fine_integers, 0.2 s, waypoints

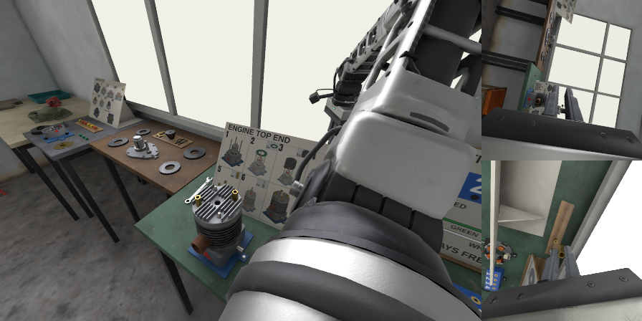R 92 -703 241, 1 -7 -100, 53 -84 7, 12. L 480 269 219, 36 -93 0, 0 0 100, 13. Base. Head -60 34. Camera 84 -77 527, 41 -72 -57, -87 -50 0
9230,-70336,24088,29505,8535,-89,1226,47995,26905,21938,15552,2825,2875,1264,0,0,0,-10511,6012

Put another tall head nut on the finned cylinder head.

11496,-68760,28768,27566,10402,-485,850,48007,26928,21934,15551,2825,2873,1264,1,3,0,-10492,6009
